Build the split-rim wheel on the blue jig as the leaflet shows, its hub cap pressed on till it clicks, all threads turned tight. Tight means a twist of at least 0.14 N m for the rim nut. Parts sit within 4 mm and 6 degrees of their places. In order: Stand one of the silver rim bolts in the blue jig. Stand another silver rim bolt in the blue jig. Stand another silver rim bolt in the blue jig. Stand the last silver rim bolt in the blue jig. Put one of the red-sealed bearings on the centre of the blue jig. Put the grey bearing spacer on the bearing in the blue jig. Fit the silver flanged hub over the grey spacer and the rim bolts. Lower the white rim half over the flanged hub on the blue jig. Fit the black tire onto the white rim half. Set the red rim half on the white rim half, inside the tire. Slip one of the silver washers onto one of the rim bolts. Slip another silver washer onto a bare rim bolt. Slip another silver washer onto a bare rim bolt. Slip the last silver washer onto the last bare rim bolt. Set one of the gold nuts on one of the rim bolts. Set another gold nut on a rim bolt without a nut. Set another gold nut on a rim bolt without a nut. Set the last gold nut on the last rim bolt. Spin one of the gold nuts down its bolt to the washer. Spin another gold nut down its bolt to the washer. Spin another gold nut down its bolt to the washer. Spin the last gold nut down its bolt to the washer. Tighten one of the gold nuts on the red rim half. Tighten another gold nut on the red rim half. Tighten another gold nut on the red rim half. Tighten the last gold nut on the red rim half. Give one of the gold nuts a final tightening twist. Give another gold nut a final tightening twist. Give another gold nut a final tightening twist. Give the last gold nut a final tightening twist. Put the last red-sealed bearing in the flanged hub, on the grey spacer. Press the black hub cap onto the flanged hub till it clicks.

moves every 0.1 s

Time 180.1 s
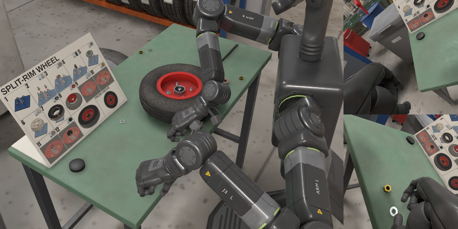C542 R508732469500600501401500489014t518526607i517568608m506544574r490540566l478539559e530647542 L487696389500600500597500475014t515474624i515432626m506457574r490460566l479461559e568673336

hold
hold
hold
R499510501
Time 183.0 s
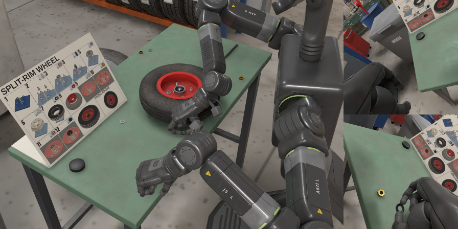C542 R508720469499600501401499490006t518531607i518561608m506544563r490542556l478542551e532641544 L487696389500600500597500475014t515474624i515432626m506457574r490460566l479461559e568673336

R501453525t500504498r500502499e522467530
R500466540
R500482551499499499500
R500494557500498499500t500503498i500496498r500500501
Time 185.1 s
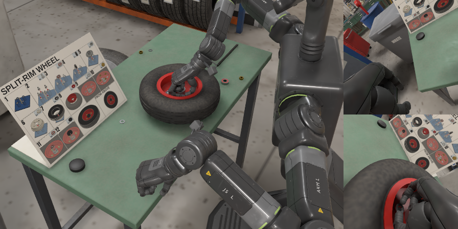C542 R508720515500600500401500487006t518531607i518561608m506544567r490542560l479541554e560643588 L487696389500600500597500475014t515474624i515432626m506457574r490460566l479461559e568673336

R500502501
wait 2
Rm500500501r500500501l500500501
Ri500499499
Rt500499500i500501500m500500499r500500499l500500499
Rm500500499r500500499l500500499
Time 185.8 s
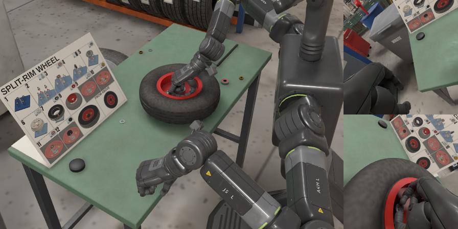C542 R508720515500600500401500486007t518531607i518561608m506544568r490542560l479541554e560644588 L487696389500600500597500475014t515474624i515432626m506457574r490460566l479461559e568673336

Rt500498500i500502500
Ri500503500m500500503r500500502l500500502
Ri499502500m500499505r500498503l501498503
Rm500499505r500498504
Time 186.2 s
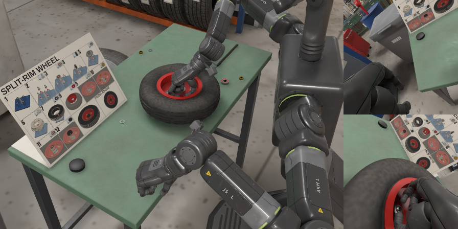C542 R508720515500600500401500486010t518529607i518564608m506544570r490541561l479540556e560644588 L487696389500600500597500475014t515474624i515432626m506457574r490460566l479461559e568673336

Rm500500504l500499503
Rr500500502
Rr500500502l500500502
hold
Rr500500502
Rl500500501
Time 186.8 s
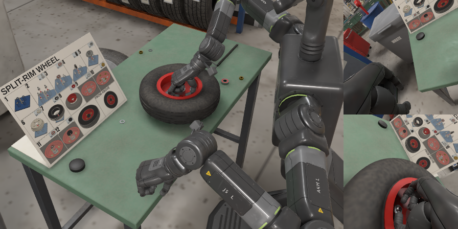C542 R508720515500600500401500486010t518529607i518564608m506544574r491540566l479539559e560644588 L487696389500600500597500475014t515474624i515432626m506457574r490460566l479461559e568673336

R500496501
R499480500
R494467499i500501500
R479466495501500501500
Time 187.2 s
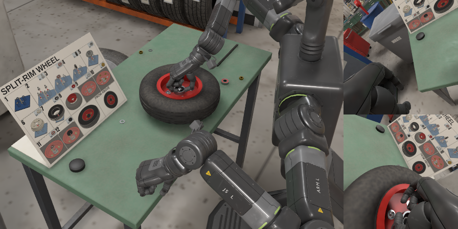C542 R506711515500600500401500486010t518529607i518565608m506544574r491540566l479539560e562640588 L487696390500600500597500475014t515474624i515432626m506457574r490460566l479461559e568673336

R463477491502499500500t500499500e484483479
R452490488502498500500e475489473
R448498487502499501500i500501500e471499472
R447502487502499501500e470506472
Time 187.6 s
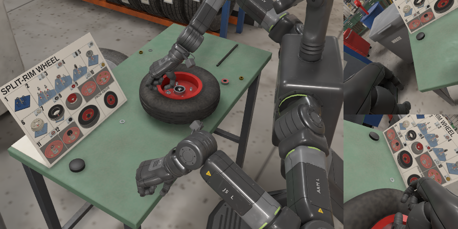C542 R486708509500600503401500484011t518528607i518566608m506544574r491540566l479539560e553635578 L487696389500600500597500475014t515474624i515432626m506457574r490460566l479461559e568673336

R449503488502499501500t500499500e471508470
R449503488502498501500
R448504487503498501500t499498500i499501500
R450509488503499502500
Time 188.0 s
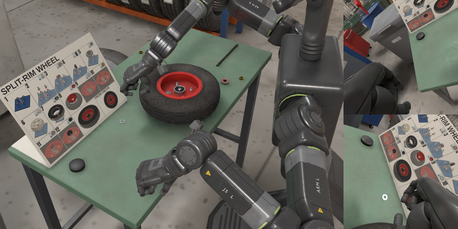C542 R464709504500600507402501482013t517527607i517567608m506544574r491540566l479539560e541640564 L487696390500600500597500475014t515474624i515432626m506457574r490460566l479461559e568672336

R455516489502499502500i500501500
R466531492
R479543496
R492546500
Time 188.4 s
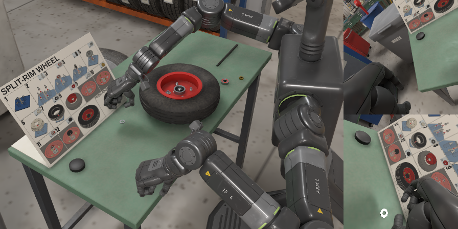C542 R451723500499600508402501481014t517526607i517567608m506544574r491540566l479539560e532651553 L487696389500600500597500475014t515474624i515432626m506457574r490460566l479461559e568672336

R499537501
R502521501
R502507500
hold
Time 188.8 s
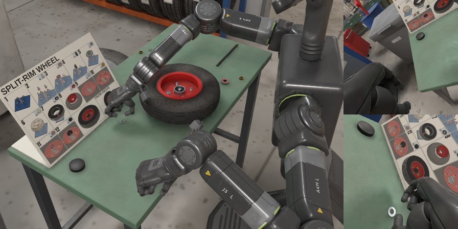C542 R451731500498600508402500481014t517526607i517567608m506544574r491540566l479539560e531656552 L487696390500600500597500475014t515474624i515432626m506457574r490460566l479461559e568672336

hold
R501501501
R501510502
R502519502501500500500
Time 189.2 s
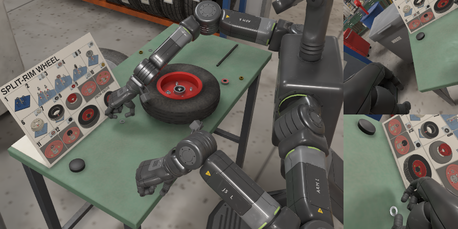C542 R451734501498600508402500481014t517526607i517567608m506544574r491540566l479539560e531657552 L487696389500600500597500475014t515474624i515432626m506457574r490460566l479461559e568672336

R502519502
R501512502
R501506501
hold
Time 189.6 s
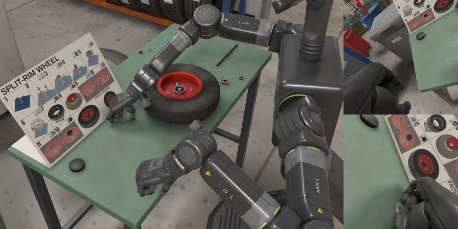C542 R451739501498600509402500481014t517526607i517567607m506544574r491540566l479539560e530661551 L487696389500600500597500475014t515474624i515432626m506457574r490460566l479461559e568672336

hold
Rt501503500i500498501
Rt500505500i500495501
hold
Rt500503500i500496500
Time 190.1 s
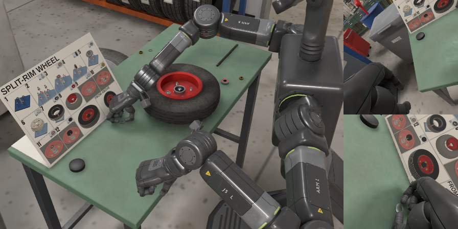C542 R451739501498600509402500481008t517531607i518563608m506544574r491540566l479539560e530661551 L487696389500600500597500475014t515474624i515432626m506457574r490460566l479461559e568672336

hold
Rt500502500
Rt500500499i500497499r500500499
Rt501506496i501492496m500500498r500500497l500501498
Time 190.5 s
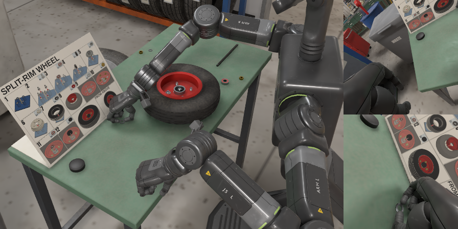C542 R451739501498600509402500481006t517531606i518561607m506544574r491540566l479539560e530661551 L487696389500600500597500475014t515474624i515432626m506457574r490460566l479461559e568672336

Rt502511494i503487494m500500497l501500497
Ri502489495m500500497r500500497l501501497
Rt501511495m500500497r500500497l501501497
Rt500510495i501490495m500500497
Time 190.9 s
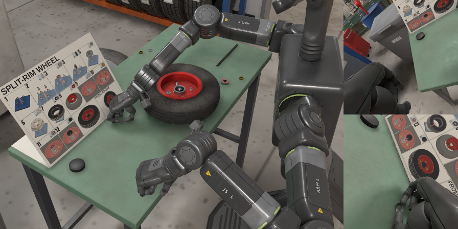C542 R451739501498600509402500481006t518531606i518561607m507544570r491540562l479540556e530661551 L487696389500600500597500475014t515474624i515432626m506457574r490460566l479461559e568672336

Rt500508496i501491496m500500497r499500497l500500498
Rt500507497i501492497m500500497l500500498
R501492501t500506497i501493497m500500497r500500497l500500498
R501475501m500500497r500501497l500501498
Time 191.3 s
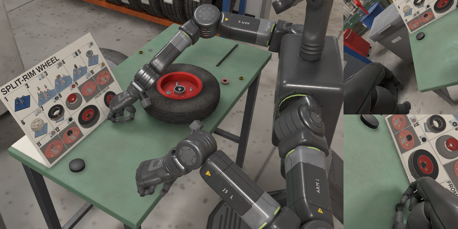C542 R451737501498600509402500481006t518531607i518561608m507544566r490540559l479540553e530660551 L487696389500600500597500475014t515474624i515432626m506457574r490460566l479461559e568672336

R501458501t500505497i501494497m500500497l500501498
R502449501t500504498m500501498e507470505
R507447504i501495498r500501499l500501499e510468509
R516451511501499500500t500503498r500502499e513469516
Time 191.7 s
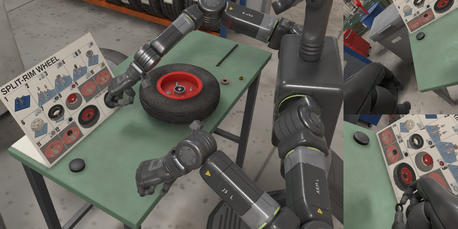C542 R453717502498600509402500481006t518531607i518561608m507545563r490541557l478542551e533649554 L487696389500600500597500475014t515474624i515432626m506457574r490460566l479461559e568673336

R527464519502499500500e519473525
R537478526503499500500i501496498e524475531
R543492531503500500500t500502498m500500501r500500501
R544497532503500500500l501499501
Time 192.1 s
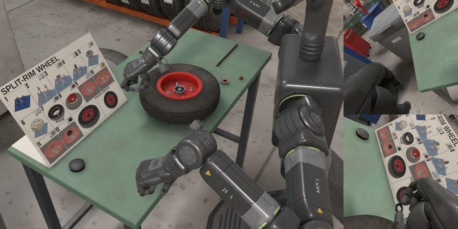C542 R465709511497599513402499480006t518531607i518561608m507545563r490542556l478542551e543639567 L487696390500600500597500475014t515474624i515432626m506457574r490460566l479461559e568673336

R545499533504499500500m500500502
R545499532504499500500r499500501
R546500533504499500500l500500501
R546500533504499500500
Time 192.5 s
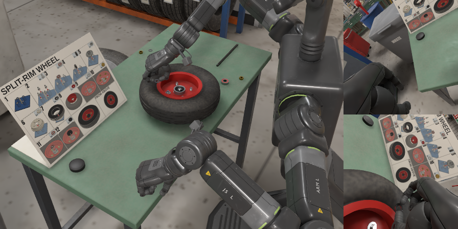C542 R486708526495598519402499479006t518531607i518561608m507545565r490542558l478541553e556636581 L487696389500600500597500475014t515474624i515432626m506457574r490460566l479461559e568673336

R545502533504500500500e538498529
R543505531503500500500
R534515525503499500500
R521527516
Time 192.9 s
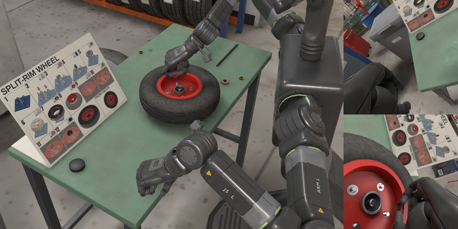C542 R502712538494597523403499478006t518532606i518561608m507545565r490542558l478541553e571637593 L488695390500600500597500475014t515474624i515432626m506457574r490460566l479461559e568673336

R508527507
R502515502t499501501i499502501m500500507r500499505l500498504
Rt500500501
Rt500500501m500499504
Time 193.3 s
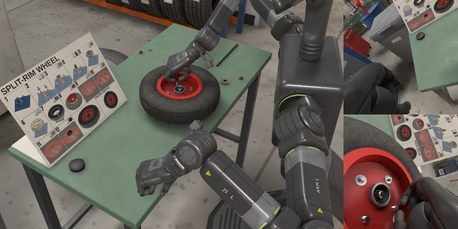C542 R503718539495597523403500478004t518533606i518560608m507544571r490541562l478539557e571642594 L487696389500600500597500475014t515474624i515432626m506457574r490460566l479461559e568673336

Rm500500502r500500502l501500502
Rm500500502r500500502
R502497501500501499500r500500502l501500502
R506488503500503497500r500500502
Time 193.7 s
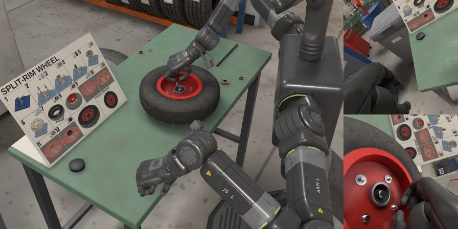C542 R504717539496597523402501479004t518533606i518561608m507544573r490541565l479539559e571641594 L487696390500600500597500475014t515474624i515432626m506457574r490460566l479461559e568673336

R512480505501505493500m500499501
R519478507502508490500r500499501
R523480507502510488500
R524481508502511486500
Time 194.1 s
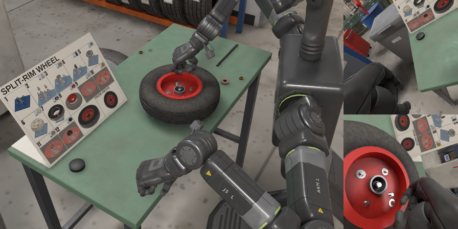C542 R511710541510596525401513489004t518533606i518561608m507543574r490540566l479539559e575635593 L487696389500600500597500475014t515474624i515432626m506457574r490460566l479461559e568673336

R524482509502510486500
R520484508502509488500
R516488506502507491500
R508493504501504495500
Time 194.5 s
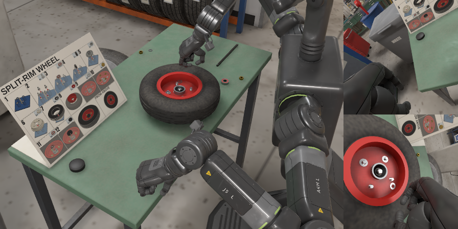C542 R521703544530592525405530503004t518533606i518561608m507543574r490540566l479539559e577630592 L487696389500600500597500475014t515474624i515432626m506457574r490460566l479461559e568673336

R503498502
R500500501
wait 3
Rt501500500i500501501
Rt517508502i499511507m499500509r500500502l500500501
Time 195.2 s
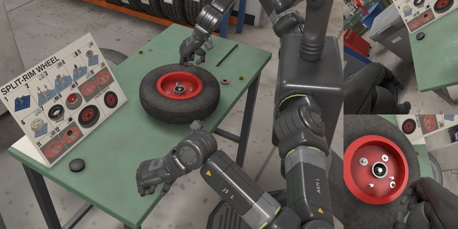C542 R521703544530592525405531503004t519533607i518562609m507543574r490540566l479539559e577630592 L487696389500600500597500475014t515474624i515432626m506457574r490460566l479461559e568673336

Rt537524498i499541510m497518538r499503524l500499509
Rt543541486i504565498m495565549r496536552l495511534
Rt529551473i509564482m499598522r493589538l486551542
Rt501549468i509539480m501588487r494594507l480578517
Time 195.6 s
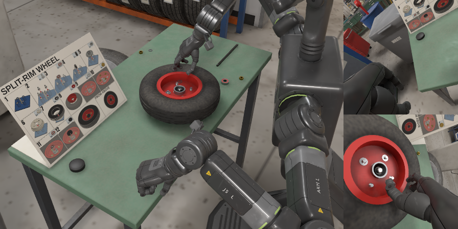C542 R521703544530592525405531503033t569581589i523634605m503625622r484603621l468569604e577630592 L487696389500600500597500475014t515474624i515432626m506457574r490460566l479461559e568673336

Rt490531478r496564479l485564494
Ri502502498m501510492r500515491l495529486
Rt494501502i501494506m500485511l500508493
Rt496492510i502486513m500436521r502461518l502492506
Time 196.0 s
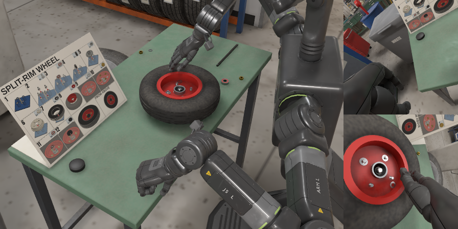C542 R521703544530592525405531503021t555602577i527638603m504638615r483634607l459617591e577630592 L487696389500600500597500475014t515474624i515432626m506457574r490460566l479461559e568673336

Rt490484516i502475518m501400489r505415501l509450512
Rt481479515i502480514m501415447r507410462l517422486
Rt481485510r505446440l515438458
Rt487494502i500492504r502486455l512475454
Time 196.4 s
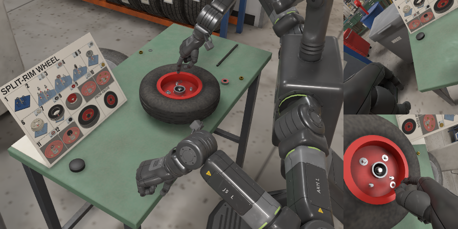C542 R521703544530592525405531503000t535581594i529615619m505540572r490537569l477537569e577630592 L487696389500600500597500475014t515474624i515432626m506457574r490460566l479461559e568673336

Rt496497500m500499493
Rt499497501m500501494r500500495
R500502501
R501510501t500498501r500500499l500500499e497500498
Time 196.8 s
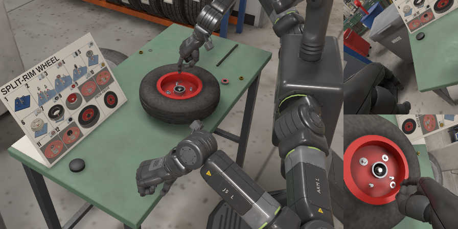C542 R521703544530592525405530503000t533578595i528610621m505540564r490537559l478537555e577630592 L487696389500600500597500475014t515474624i515432626m506457574r490460566l479461559e568673336

R502518501500500499500
R501520501
R500518501
R500510501
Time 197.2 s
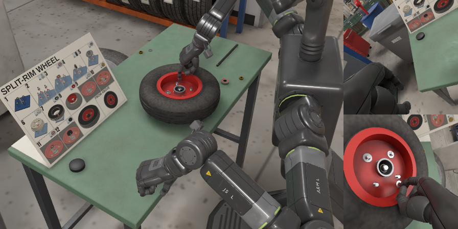C542 R521711544531592525405532503000t533578594i528610621m505540564r490537559l478537555e574632592 L487696389500600500597500475014t515474624i515432626m506457574r490460566l479461559e568673336

hold
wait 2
R500500501
R500501501
R500502501
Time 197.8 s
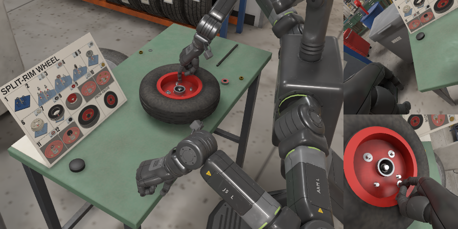C542 R521712544531592525405531503000t533578594i528610621m505540564r490537559l478537555e574633592 L487696389500600500597500475014t515474624i515432626m506457574r490460566l479461559e568673336

R501503500
R501503500
R501503500e499505502
R500502501500500501500e499510504
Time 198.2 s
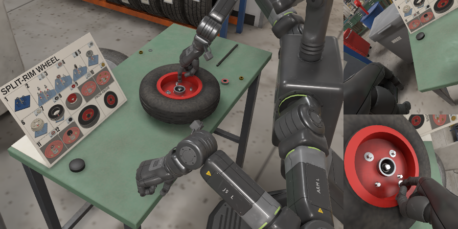C542 R521713544531592525405531503000t533578594i528610621m505540564r490537559l478537555e574634592 L487696389500600500597500475014t515474624i515432626m506457574r490460566l479461559e568673336

R500500501500500500500e500499500
Ri501500500
R500499501
hold
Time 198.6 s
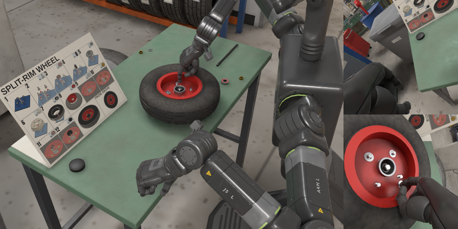C542 R521713544531592525405531503000t533578594i529610621m505540564r490537559l478537555e574634592 L487696389500600500597500475014t515474624i515432626m506457574r490460566l479461559e568673336

hold
hold
R502500499
R504500497500500501500
R505500496
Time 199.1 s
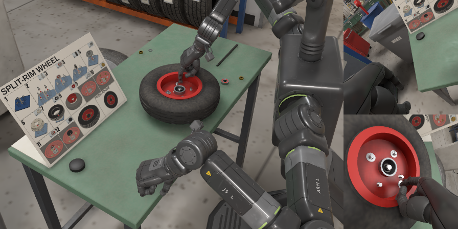C542 R522713543530592525405530503000t533578594i529610621m505540564r490537559l478537555e573633592 L487696389500600500597500475014t515474624i515432626m506457574r490460566l479461559e568673336

R506500496
R506500495
R506500494
R506500494
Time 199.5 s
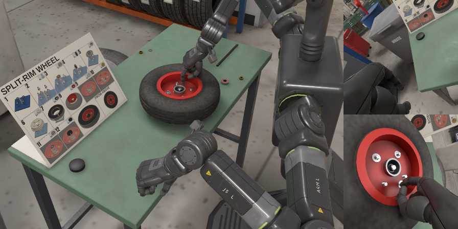C542 R524713541530592525405530503000t533578594i529610621m505540564r490537559l478537555e573633591 L487696390500600500597500475014t515474624i515432626m506457574r490460566l479461559e568673336

R506500494
R506500495
R506500496
R504500497i500499500
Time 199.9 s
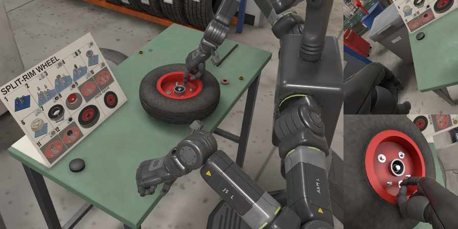C542 R527713538530592525405530503000t533578594i529610621m505540564r490537559l478537555e572632591 L487696389500600500597500475014t515474624i515432626m506457574r490460566l479461559e568673336

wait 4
Ri501500500
hold
hold
Lt500504501i500495501
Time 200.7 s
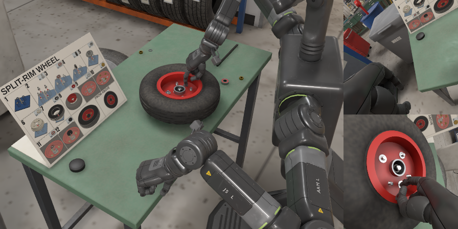C542 R527713538530592525405530503000t533578594i529610621m505540564r490537559l478537555e572632590 L487696389500600500597500475014t515474624i515432626m506457574r490460566l479461559e568673336

Lt499515502i499482502
Lt500528501i500470500
Lt500532498i500470497
Lt501523497i501481496
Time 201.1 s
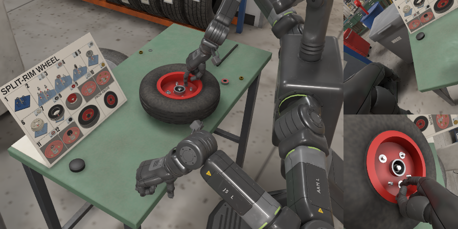C542 R527713538530592525405530503000t533578594i529610621m505540564r490537559l478537555e572632590 L487696389500600500597500475056t515501626i515402626m506457574r490460566l479461559e568673336

hold
Lt500504499
hold
R500497502 L500498503t500499500i500501500
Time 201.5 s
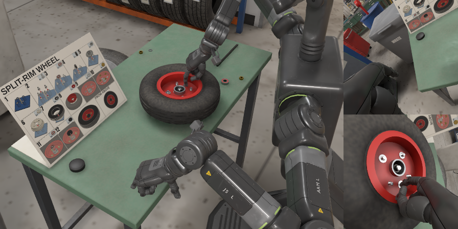C542 R527713538530592525405530503000t533578594i529610621m505540564r490537559l478537555e572632590 L487696389500600500597500475071t515512623i515395624m506457574r490460566l479461559e568673336

R500482506 L498494512500501500500
R498468513499501501500 L496491524t500496501i500502500
R497469530497504504500 L493494537500502500500i500502501
R496480548495506508500i499500500 L492499545500502500500t500496501i500504501
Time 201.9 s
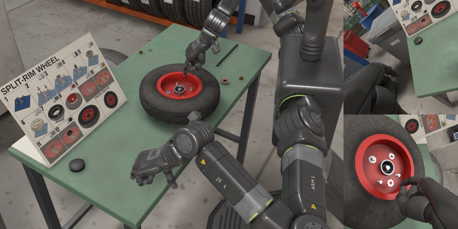C542 R526703543528593523404528505000t533578594i529610621m505540564r490537559l478537555e581632595 L486694398500600500596500474067t515509624i515397624m506457574r490460566l479461559e561668337

R498489558494506509500 L491502548500503500500t500495501i500508502r500500499
R501492560494506509500 L491503548501503500500t500498500i500504500
R508492557495507509500 L492504546501503500500t500497500i500502500
R514492555495507509500 L493504544501502500500i500503500e465478520
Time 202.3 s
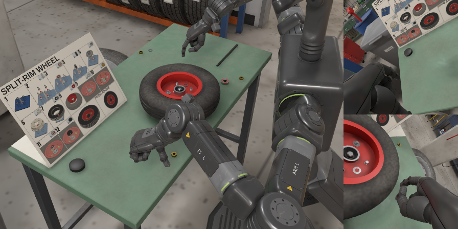C542 R526700567517598512402516512000t533578594i528610621m505540564r490537559l478537555e606649605 L482695418500600500595500470060t515505625i516403625m506457574r490460566l479461559e546659343

R521492553495507509500 L495503544501502500500e465479523
R525492550495507509500 L498502545501502500500t500498499i500505500e466479526
R526493545495507509500 L502503549501503500500t500496500
R523494537495506509500 L504503551501503500500t500495500i500504498
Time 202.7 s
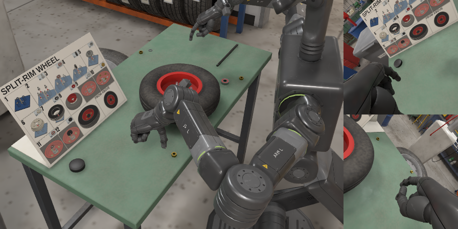C542 R535697588504600502402504521000t533578594i528610621m505540564r490537559l478537555e629672604 L481697437501600501594500467053t515501624i516408626m506457574r490460566l479461559e531650354

R514496521497504505500 L508504551501503500500t500495499
R505498507 L512504552t500495497i500504494e468482540
L515504549500502500500t499495494i499503495
L516504546500503500500t500493500i500506500m500500499
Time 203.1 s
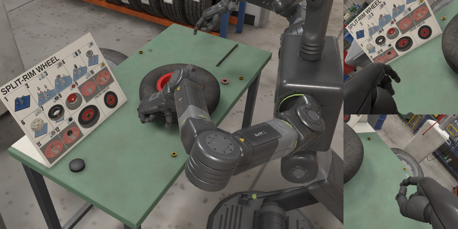C542 R539696594500600500403500525000t533578594i528610621m505540564r490537559l478537555e634678602 L486698459501600501593500463043t515494621i515414620m506457574r490460566l479461559e518643370

L518504544501503500500t500501500i500501497m501500500
L521504542501503500500t500498496i500503493m500500501e481491541
L523503539501503500500t500497490m500500501e485490541
L523504537501503500500i500503492e487492540
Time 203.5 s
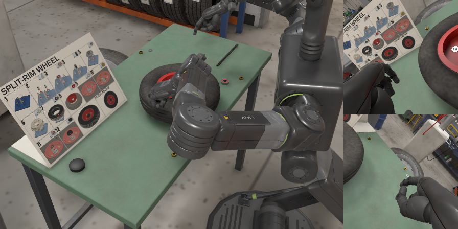C542 R539696594500600500403500525000t533578594i528610621m505540564r490537559l478537555e634678602 L494700478501600502591500459037t515490617i515418614m506457575r490460566l479461559e509639388

L522504537501502499500t500497492i501504493e488495540
L521504538501502499500t501496493i501504495e490496544
L518504538501503500500t501495495i501504498e493497544
R500498499 L516503539501503500500t500495497i500505500
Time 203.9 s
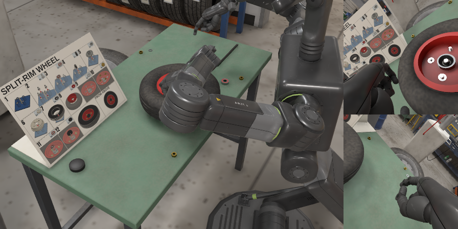C542 R539696593500600500403500525000t533578594i528610621m505540564r490537559l478537555e633678602 L503702494502600502590500456029t516484607i516423607m506457575r490460566l479461559e505637406

L513502540501503500500t500495499
L511503540t500495499i500504499m500500499
L510504541501502500500t500499500i500502500
L509503541501503500500t501497500i501505500e503504542
